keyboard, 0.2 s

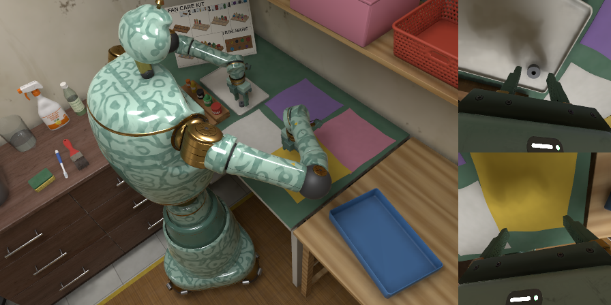R 88 1116 818, 0 100 0, 60 0 -80, 110. L -117 1202 1222, 1 100 0, 69 -1 -73, 52. Base. Camera 1237, -11 79 61, 99 14 0

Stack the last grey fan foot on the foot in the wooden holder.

L> f12
